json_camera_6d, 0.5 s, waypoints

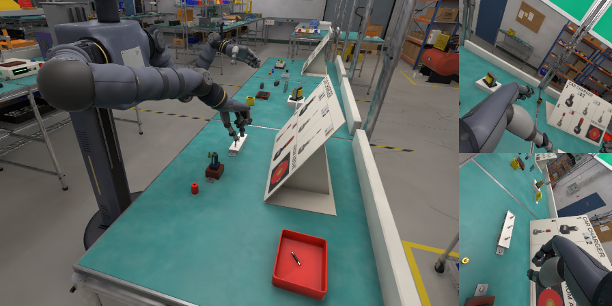R 30 -58 827, 27 90 35, 65 -44 62, 6, tips 15 32 124, 15 61 126, 7 44 75, -10 40 66, -21 39 59. L 71 -401 1137, 20 80 -56, -98 11 -18, 96, tips 15 12 123, 21 -106 124, 4 -106 125, -13 -107 122, -28 -104 102. Base. Camera 1284, 3 -86 -51
{"right": {"position": [0.030, -0.058, 0.827], "rotation": [-0.710, -0.061, 0.702, 0.652, -0.435, 0.621], "gripper": 0.006, "thumb": [0.015, 0.032, 0.124], "index": [0.015, 0.061, 0.126], "middle": [0.007, 0.044, 0.075], "ring": [-0.010, 0.040, 0.066], "little": [-0.021, 0.039, 0.059]}, "left": {"position": [0.071, -0.401, 1.137], "rotation": [0.087, -0.584, -0.807, -0.977, 0.109, -0.185], "gripper": 0.096, "thumb": [0.015, 0.012, 0.123], "index": [0.021, -0.106, 0.124], "middle": [0.004, -0.106, 0.125], "ring": [-0.013, -0.107, 0.122], "little": [-0.028, -0.104, 0.102]}, "base": [0.000, 0.000, 0.000]}

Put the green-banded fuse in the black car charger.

{"right": {"position": [0.034, -0.096, 0.938], "rotation": [-0.806, -0.047, 0.590, 0.530, -0.499, 0.686], "gripper": 0.005, "thumb": [0.014, 0.032, 0.124], "index": [0.015, 0.061, 0.126], "middle": [0.007, 0.043, 0.074], "ring": [-0.010, 0.041, 0.065], "little": [-0.021, 0.039, 0.059]}, "left": {"position": [0.071, -0.401, 1.137], "rotation": [0.087, -0.585, -0.806, -0.977, 0.109, -0.185], "gripper": 0.096, "thumb": [0.015, 0.012, 0.123], "index": [0.021, -0.106, 0.124], "middle": [0.004, -0.106, 0.125], "ring": [-0.013, -0.107, 0.122], "little": [-0.028, -0.104, 0.102]}, "base": [0.000, 0.000, 0.001]}
